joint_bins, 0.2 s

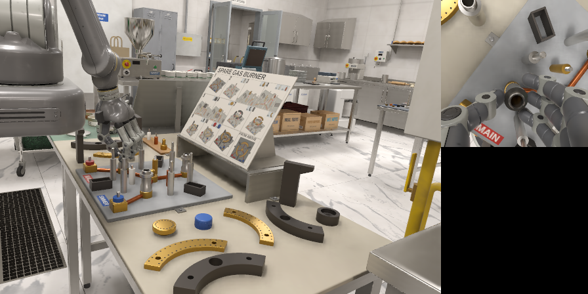R joints -86 38 -33 139 99 12 7, 322 299 84, 23 8 -97, 61 -78 8, 31, tips 0 -26 176, 30 19 177, 0 28 179, -30 18 177. Torso joints 842. Base. Camera 66 -740 405, 49 83 -27, 87 -49 8

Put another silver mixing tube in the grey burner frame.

128 128 128 128 129 128 127 60 128 126 128 128 130 128 128 132 128 128 131 128 128 128 128 128
